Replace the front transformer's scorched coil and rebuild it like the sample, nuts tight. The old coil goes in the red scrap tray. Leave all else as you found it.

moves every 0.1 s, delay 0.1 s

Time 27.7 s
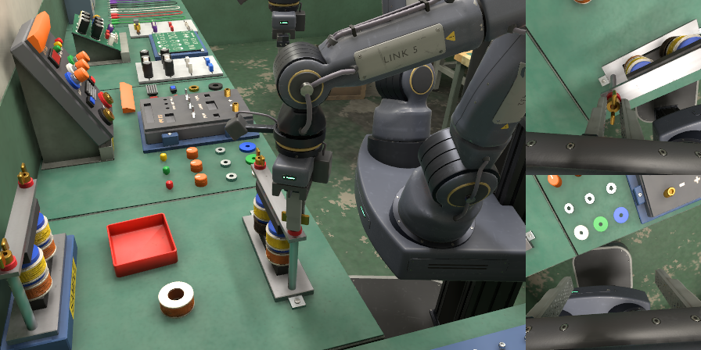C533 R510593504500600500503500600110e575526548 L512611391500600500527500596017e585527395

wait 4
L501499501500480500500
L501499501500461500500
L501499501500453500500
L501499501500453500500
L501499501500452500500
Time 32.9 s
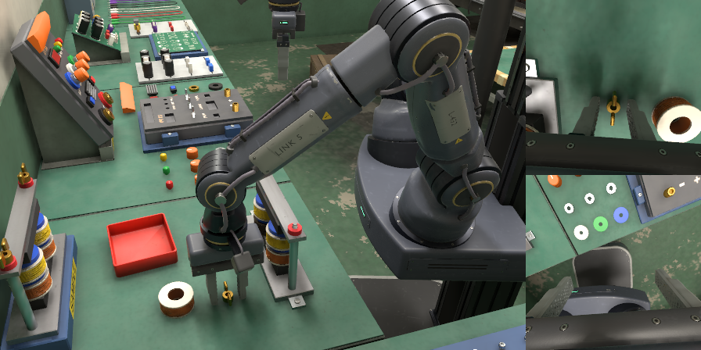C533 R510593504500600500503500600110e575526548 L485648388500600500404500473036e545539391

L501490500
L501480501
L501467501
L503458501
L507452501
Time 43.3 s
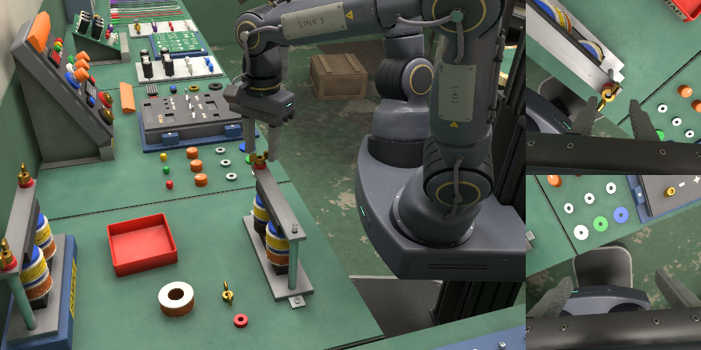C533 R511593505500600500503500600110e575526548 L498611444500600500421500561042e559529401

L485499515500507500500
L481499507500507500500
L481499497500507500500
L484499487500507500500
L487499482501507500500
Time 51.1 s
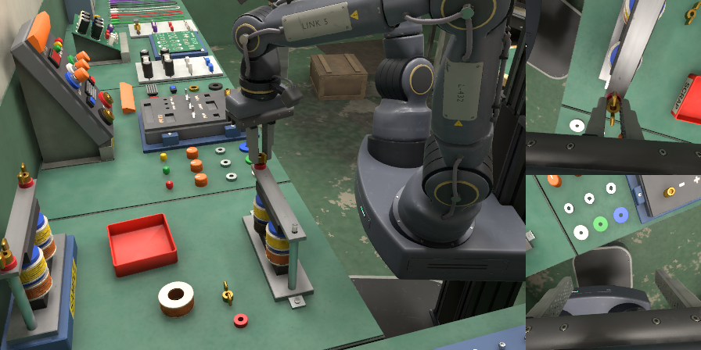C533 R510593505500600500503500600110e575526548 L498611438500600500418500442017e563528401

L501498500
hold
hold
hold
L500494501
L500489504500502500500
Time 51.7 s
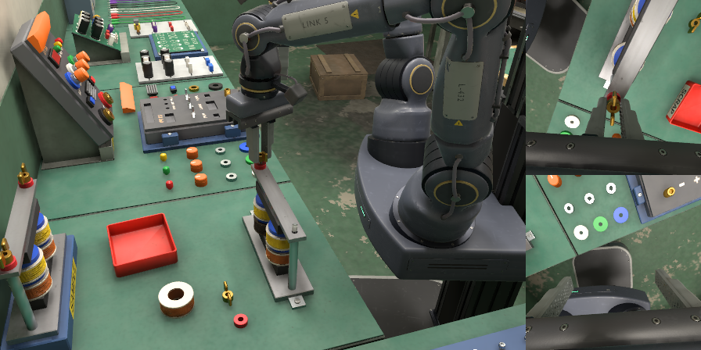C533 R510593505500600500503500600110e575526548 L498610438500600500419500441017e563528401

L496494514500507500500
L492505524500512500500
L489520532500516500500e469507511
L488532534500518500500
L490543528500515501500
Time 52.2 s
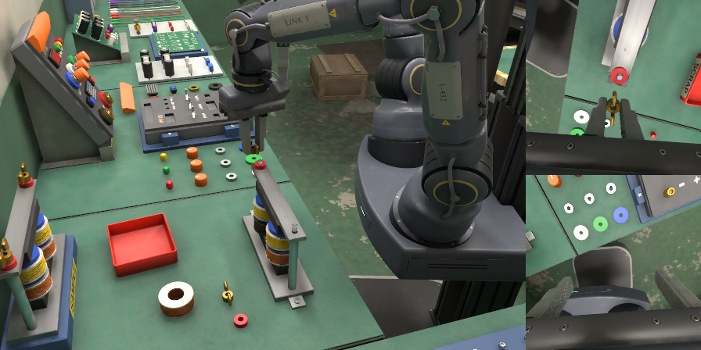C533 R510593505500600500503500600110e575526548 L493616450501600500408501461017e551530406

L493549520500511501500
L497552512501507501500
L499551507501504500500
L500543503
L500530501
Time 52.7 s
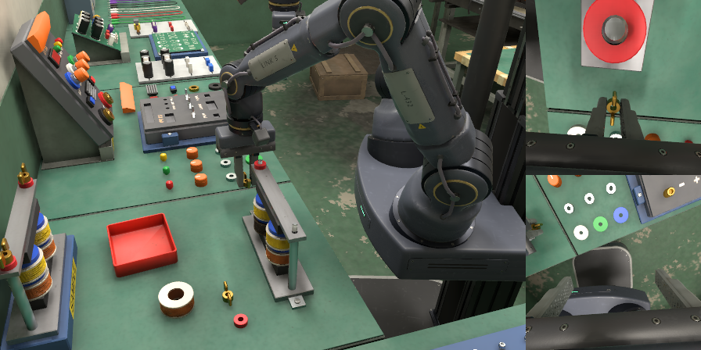C533 R510593505500600500503500600110e575526548 L491642457501600500404501472017e536537413

L501519500500500501500
L501511500
L501504500
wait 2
L501500499500500500519
hold
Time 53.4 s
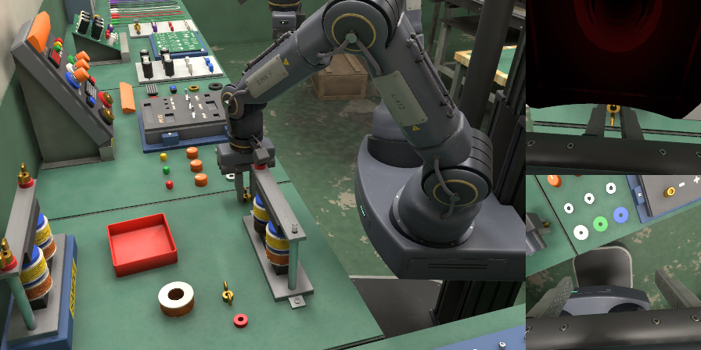C533 R510593505500600500503500600110e575526548 L491648457500600500404500472017e534539415

hold
hold
hold
hold
L501496500
L500490500
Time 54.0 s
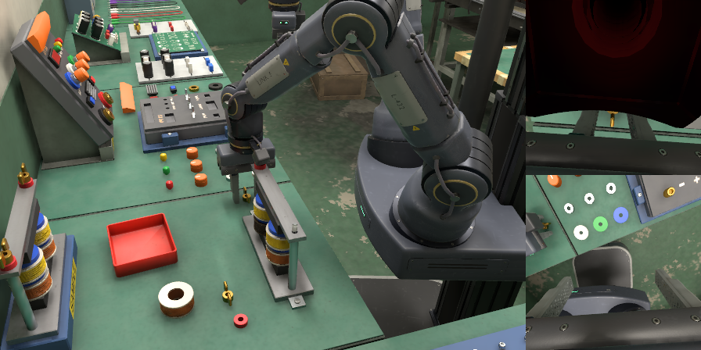C533 R510593505500600500503500600110e575526548 L491648457500600500404500472036e534539415

L500478500e509495492
L501465499
L502455496
L504450494
L506451487500500500503
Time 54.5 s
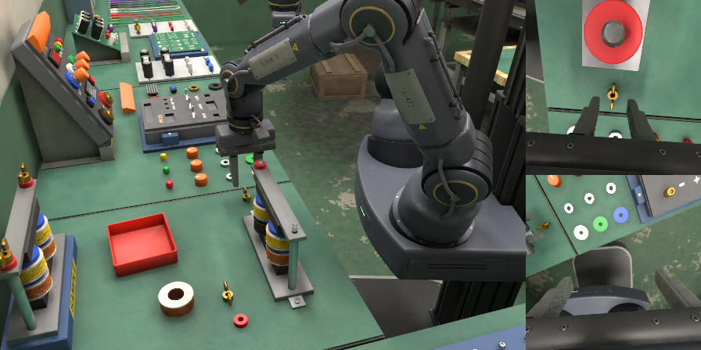C533 R510593505500600500503500600110e575526548 L491632456500600500404500472036e543533410

L509454479
L511462471
L513471465
L513483468
L510495477
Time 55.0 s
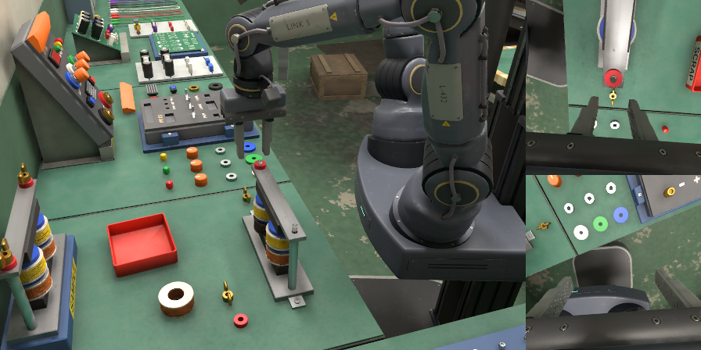C533 R510593505500600500503500600110e575526548 L496612443499600500404499472039e560528401

L506504487
L502510494
L501510499
hold
hold
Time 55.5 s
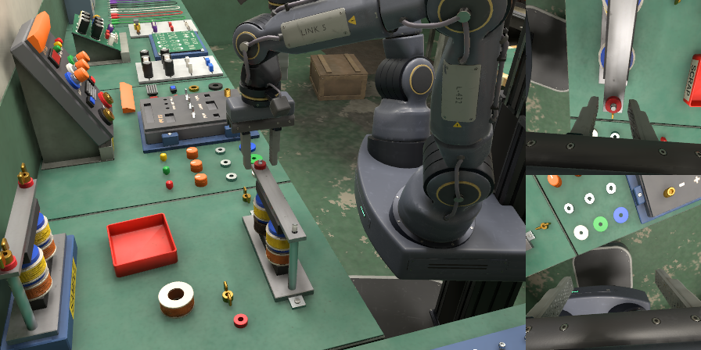C533 R510593505500600500503500600110e575526548 L498615438500600500404500472039e561528400

hold
L501499500500500500461
hold
hold
hold
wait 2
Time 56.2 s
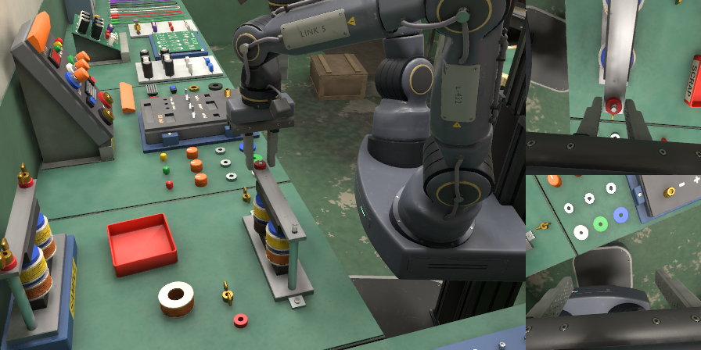C533 R510593505500600500503500600110e575526548 L498615438500600500404500472022e561528400

hold
hold
L501496500
L501489500
L499484502
L496485504
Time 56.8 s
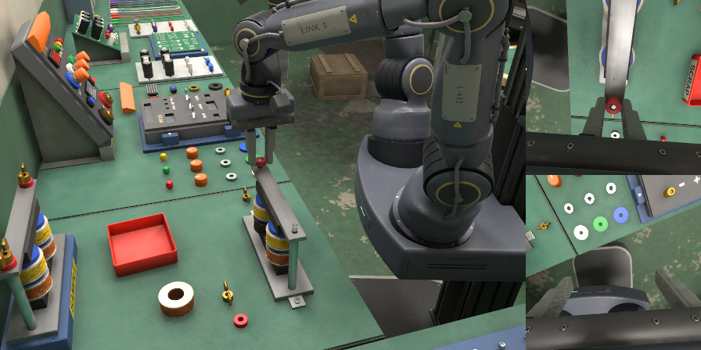C533 R510593505500600500503500600110e575526548 L498611438500600500404500472021e562528400

L489495510
L481510517
L474524522
L471532524e457514515
L472536524
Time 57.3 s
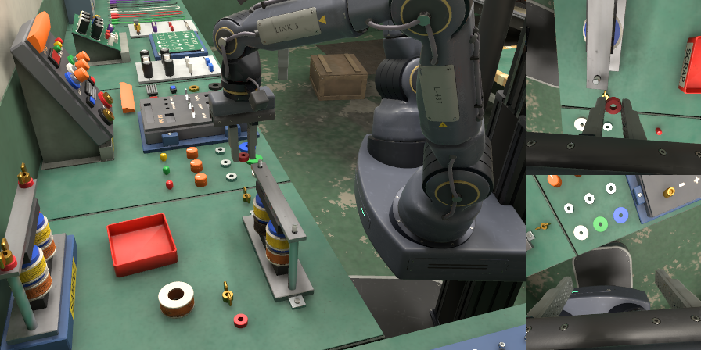C533 R510593505500600500503500600110e575526548 L487618447500600500404500472021e548532406

L473540523
L476543521
L480545517
L487542511500501501500
L493535506
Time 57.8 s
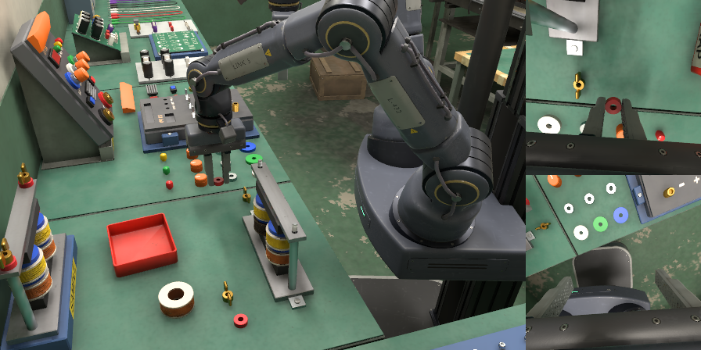C533 R510593505500600500503500600110e575526548 L475640457500600500404500473021e529542415

L498524502
L500514500
L501507499
hold
hold
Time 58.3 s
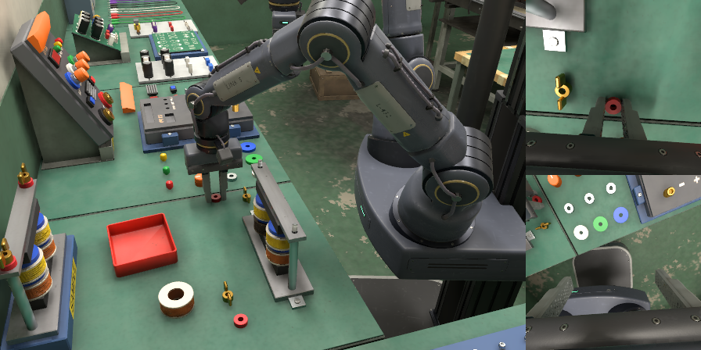C533 R510593505500600500503500600110e575526548 L474648457500600500404500473021e525545417

L501499500
hold
hold
hold
L501499500500500500517
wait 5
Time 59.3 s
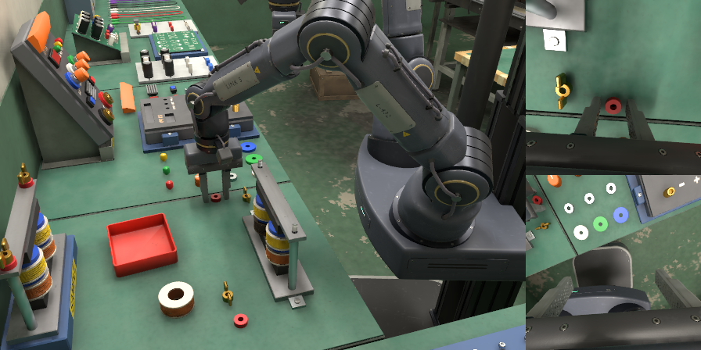C533 R510593505500600500503500600110e575526548 L474648457500600500404500473038e525545417

hold
L501494499
L501486499
L501472499
L503457497
L506448493
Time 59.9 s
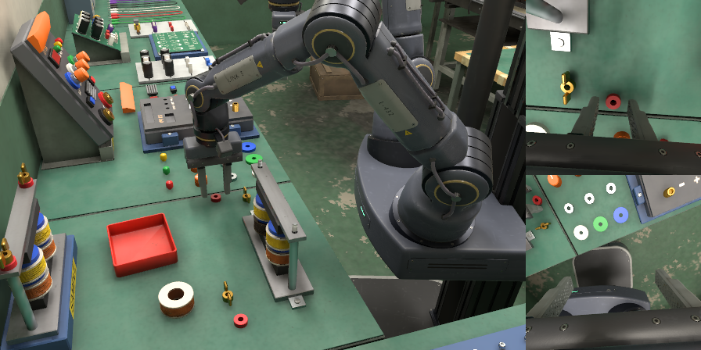C533 R510593505500600500503500600110e575526548 L474640457500600500404500473038e530541415

L509446489
L513449483
L517454475500500500506
L524464467
L528474460
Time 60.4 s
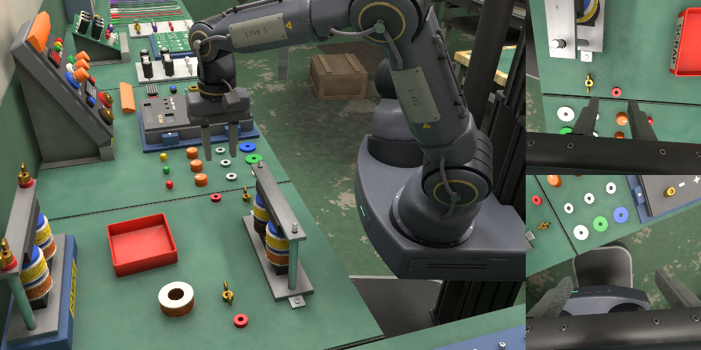C533 R510593505500600500503500600110e575526548 L481613448499600500404499473038e547532407

L532485456
L532494455
L533500454
L532503455
L528509462
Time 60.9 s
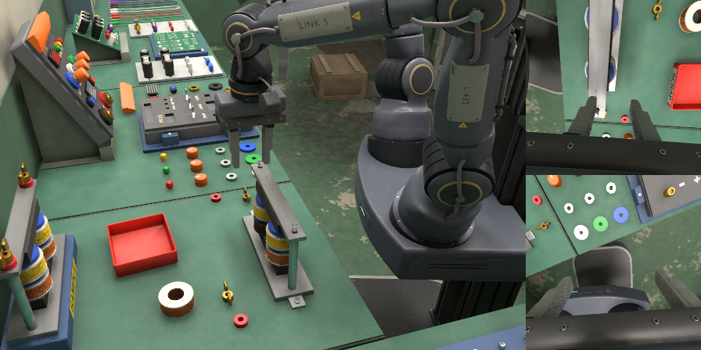C533 R510593505500600500503500600110e575526548 L498609425499600500404499473044e570527397

L521515472
L512518484
L505517494
L501510500
hold
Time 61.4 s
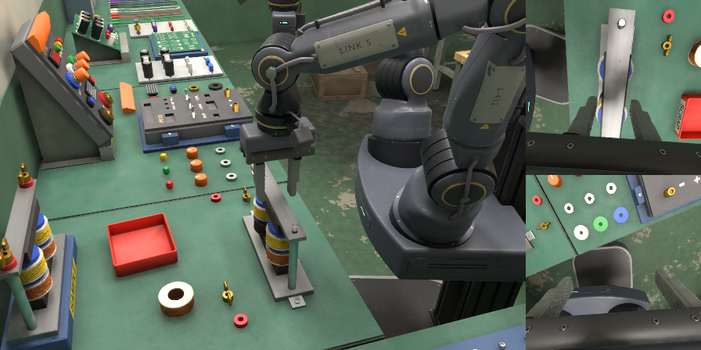C533 R510593505500600500503500600110e575526548 L505616415500600500404500473044e575527396

L501500500
hold
L501499500500499500460
L500499500500499500460
L500499500500500500460
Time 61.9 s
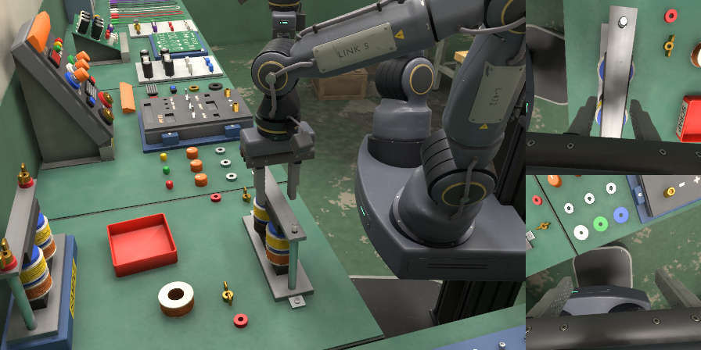C533 R510593505500600500503500600110e575526548 L505617415500600500404500472044e574527396

hold
hold
L501499501500500500466
hold
hold
L501499500
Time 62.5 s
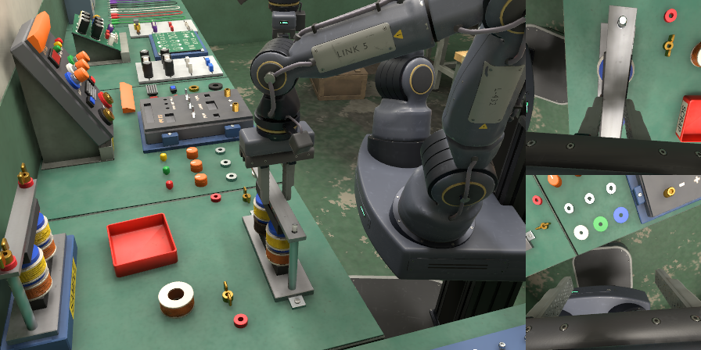C533 R510593505500600500503500600110e575526548 L505617415500600500404500473028e574527396

L501494500
L501487500
L501482500
L501482499500501500500
L501485492500508500500
L501489483500517500500
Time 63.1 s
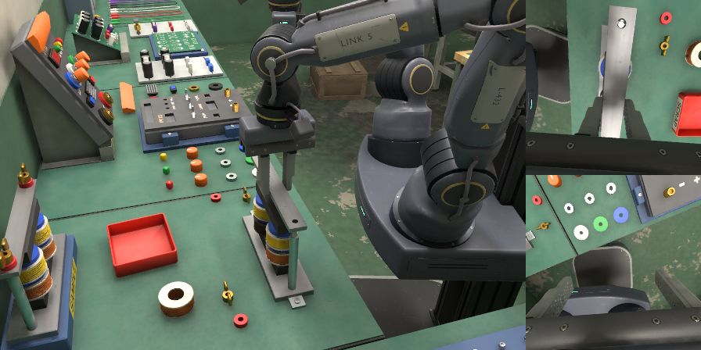C533 R510593505500600500503500600110e575526548 L505610414500600500403500474028e577527396

L502492469500529500500
L502494459500540500500
L502495452500546500500
L502496450499548500500
L502503450499549500500
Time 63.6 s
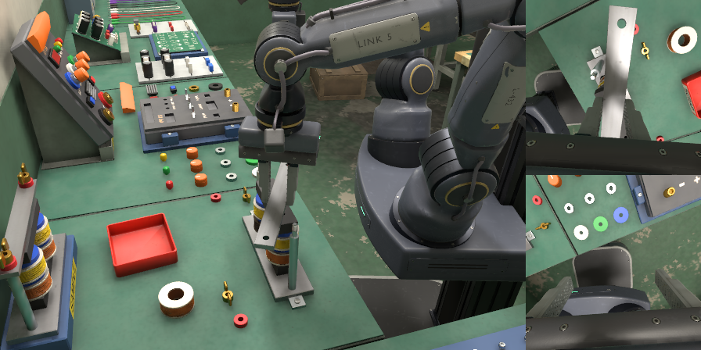C533 R510593504500600500503500600110e575526548 L505607395500600501407500538028e581527395

L502513453500548500500
L502525457500543500500
L502535465500535501500
L502544475499525501500
L502547484499517500500
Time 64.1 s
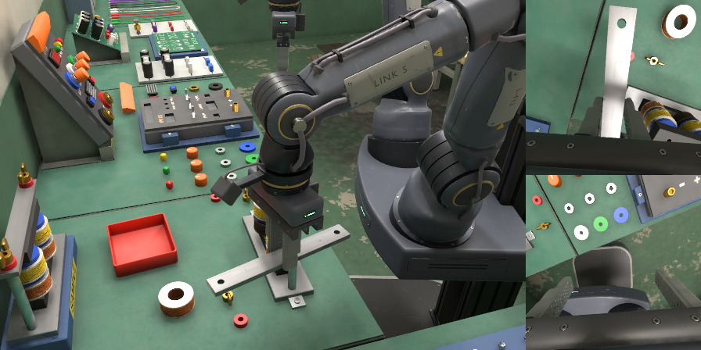C533 R510593504500600500503500600110e575526548 L506619372500600501457499590028e573528393

L502550490499512500500
L501548494500507500500
L501542497500504500500
L501530500e484509490
L501518501e491506493
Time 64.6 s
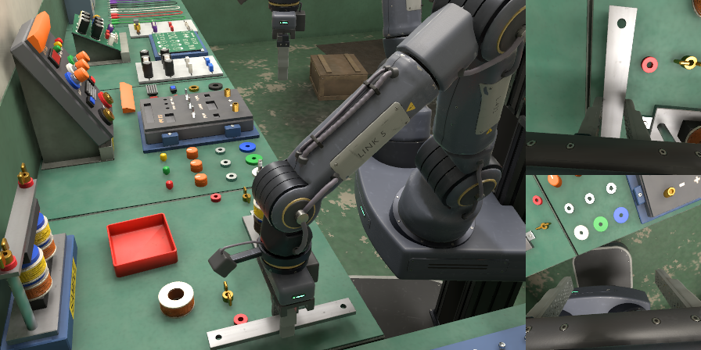C533 R510593504500600500503500600110e575526548 L506644368501600500472500596028e561533388

L501511501
L501504501
hold
hold
L501501500500500500517
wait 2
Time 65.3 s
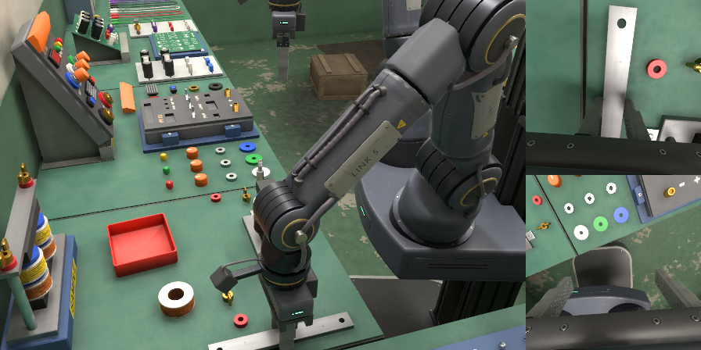C533 R510593505500600500503500600110e575526548 L507648368500600500472500596028e559534387

hold
hold
hold
L501497500
L501490500
L500479501
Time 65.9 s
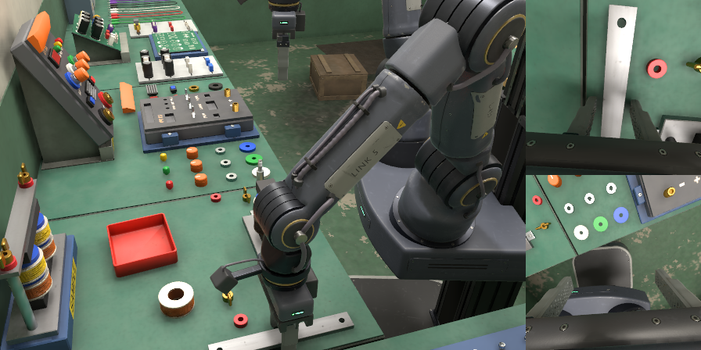C533 R510593504500600500503500600110e575526548 L507647368500600500472500596045e560534388

L500464503500498501500
L501453506500495501500
L501447510500491500500
L500448516500485499500
L500451525500477500500
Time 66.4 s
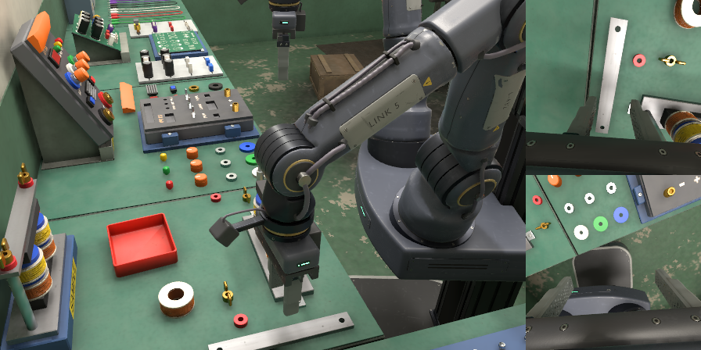C533 R510593504500600500503500600110e575526548 L506623372500600500459500591045e573528393

L500458534500468500506
L500471543500459500500
L499482549501452500500
L500493550501451500500
L500500551500450500500
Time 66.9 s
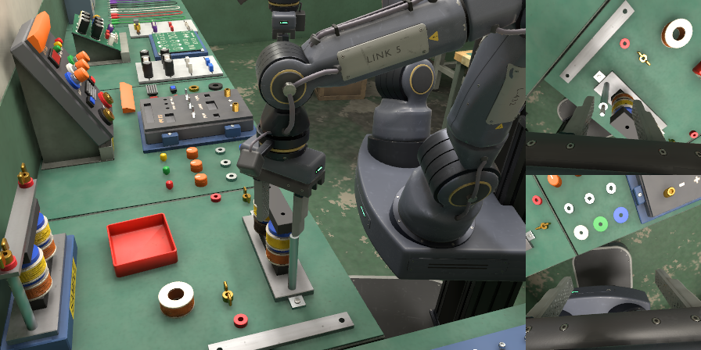C533 R510593504500600500503500600110e575526548 L505610394499600500409500541051e580527395

L500506550500451500500
L500510546501455500500
L500515534501467500500
L500519520501480500500
L501520508
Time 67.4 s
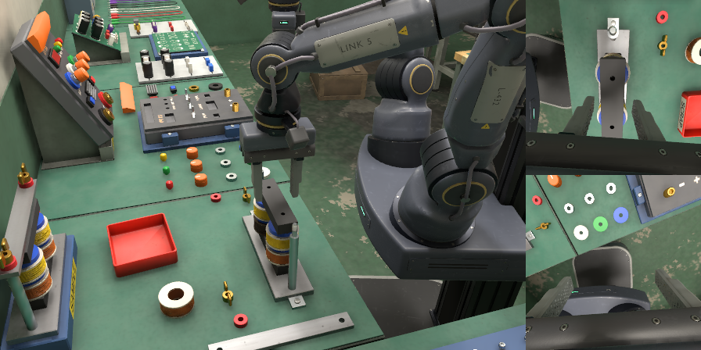C533 R510593505500600500503500600110e575526548 L505616414500600500403500475051e574527396

L501518502500498500500
L501511500
hold
hold
hold
L501499500500500501460
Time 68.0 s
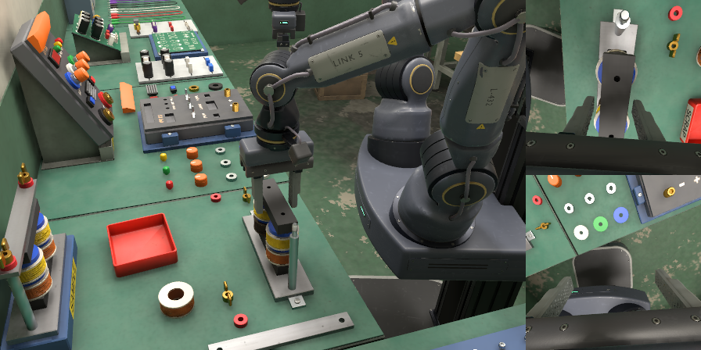C533 R510593505500600500503500600110e575526548 L505621415500600500404500473051e572527396

L501499500500500501460
L501500500500500500460
hold
L501499500500500500460
L501499500500500500490
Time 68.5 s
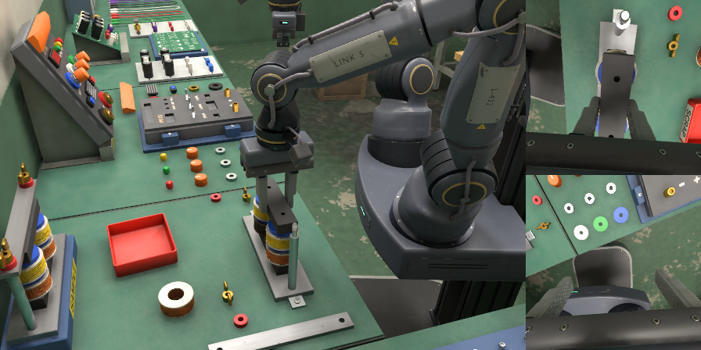C533 R510593505500600500503500600110e575526548 L505621415500600500404500473034e572527396

L501498500500500500490
L501493500500500500490
L500486500
L495482501
L489484500
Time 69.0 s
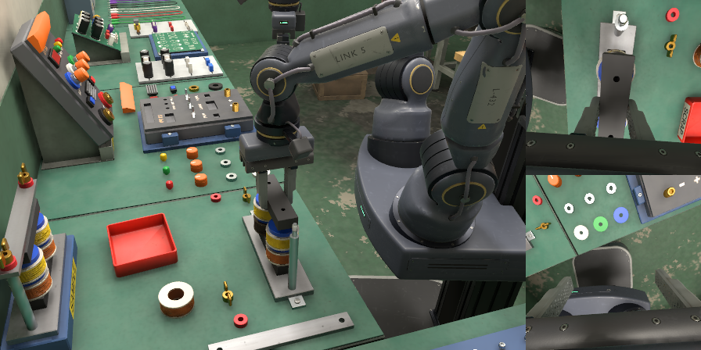C533 R510593504500600500503500600110e575526548 L504617415500600500404500473034e573527396

L478496500
L468508499
L464518499
L465522499
L469528499
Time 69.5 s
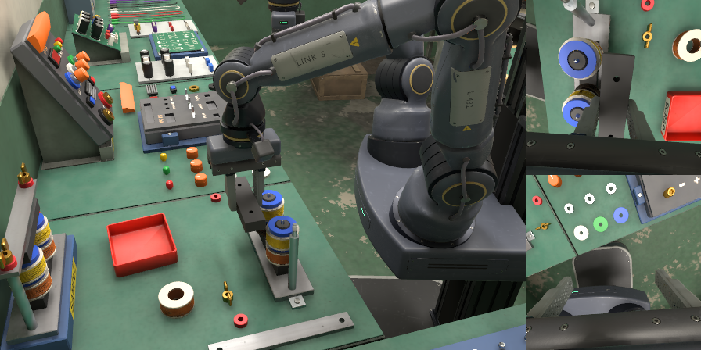C533 R510593505500600500503500600110e575526548 L488623414501600500404501473034e557531397

L473532499
L478536500
L484538500
L492534500e476514499
L498526500e484511497
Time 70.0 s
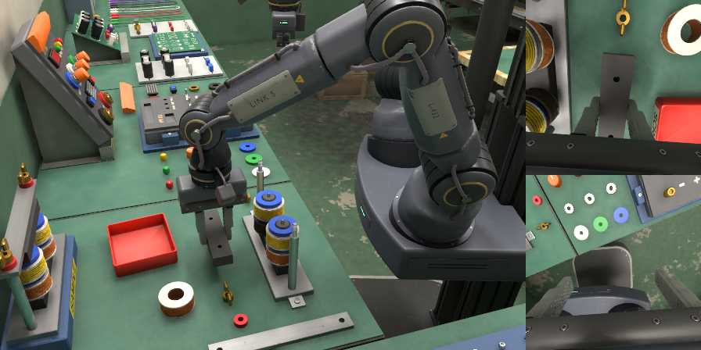C533 R510593505500600500503500600110e575526548 L477642414500600500404500473034e540538399

L501517500
L501510500
hold
L501499501
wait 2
L501498500
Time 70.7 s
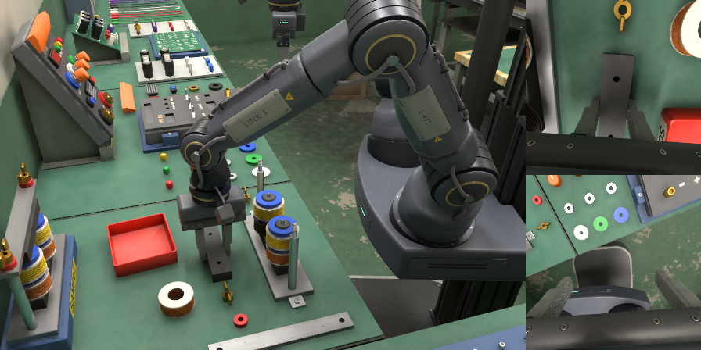C533 R510593504500600500503500600110e575526548 L477647414500600500404500473034e537540398

hold
hold
hold
L501499500500500500516
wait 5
L500498500
L501492500
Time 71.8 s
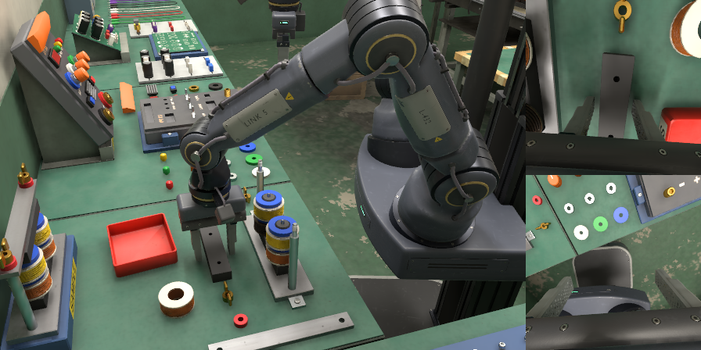C533 R510593505500600500503500600110e575526548 L477647414500600500404500473050e537540398

L501483501
L502470501
L503459502
L507451503
L513452505
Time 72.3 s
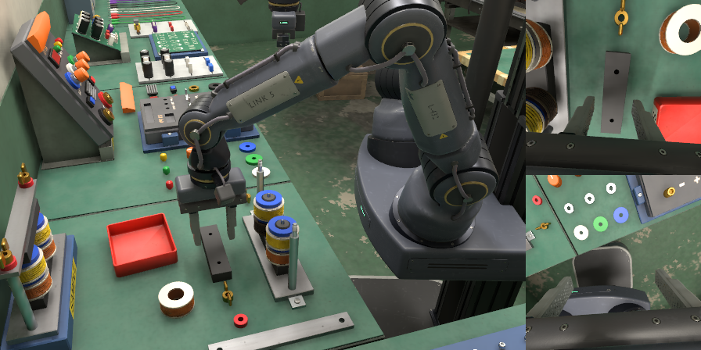C533 R510593504500600500503500600110e575526548 L478633414500600500404500473050e546535398

L522456508
L531466513500499500522
L539481516
L543494518
L538507515
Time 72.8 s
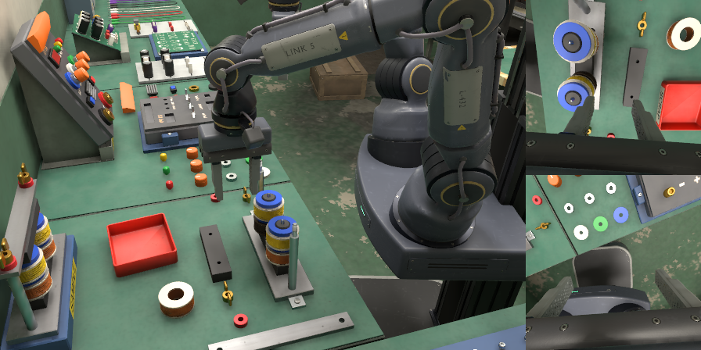C533 R510593505500600500503500600110e575526548 L493616420499600500404499472050e564528398

L528516511
L515523506
L506525503
L501521500
L501515499
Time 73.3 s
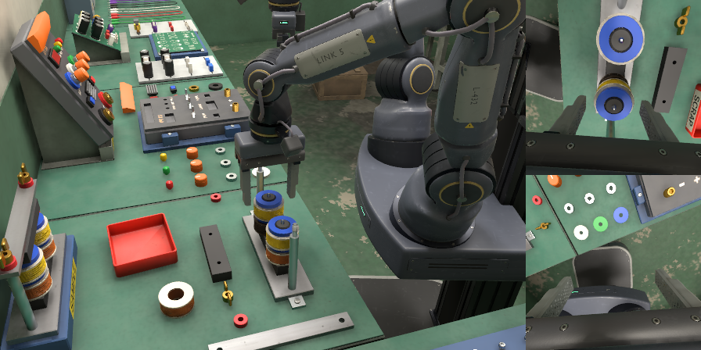C533 R510593505500600500503500600110e575526548 L502626424500600500404500472072e564528398

L501507500
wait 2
L501499500500500500460
L501499500500500500460
L501499500500500500460
hold
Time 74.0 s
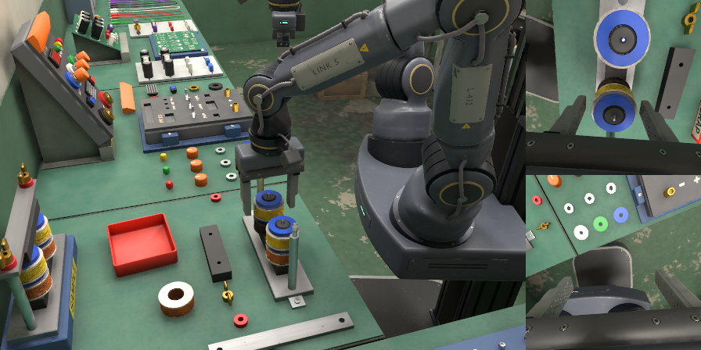C533 R510593505500600500503500600110e575526548 L502629424500600500404500472072e563528398

L500499500500500500460
L501499500500500500490
L501499500500500500490
L501494500500500500490
L501487500
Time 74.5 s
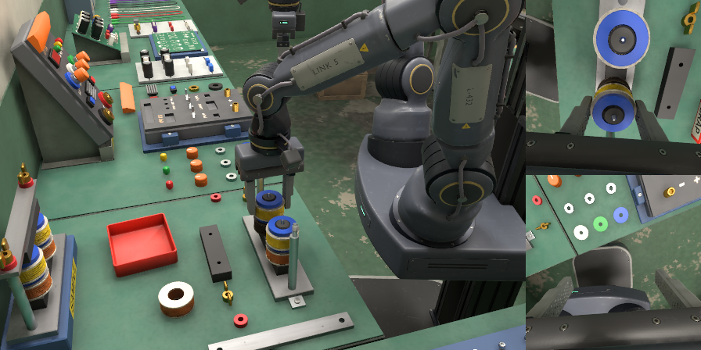C533 R510593505500600500503500600110e575526548 L502629424500600500404500472056e563528398

L501478500
L500470500
L498465502
L496464504
L487470510
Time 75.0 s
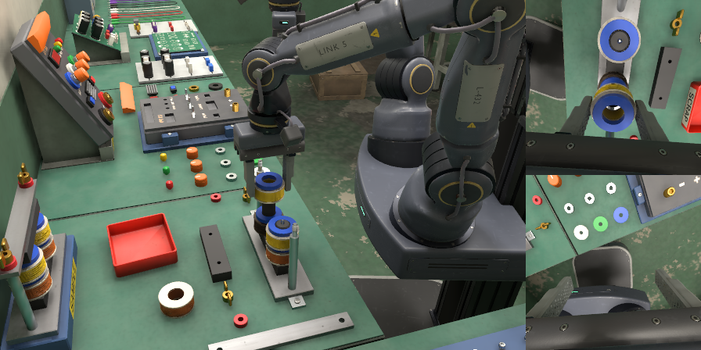C533 R510593505500600500503500600110e575526548 L501615425500600500404500472056e569527398

L476477517
L467486523500501500500
L465494524
L466505524e461510512
L469516522
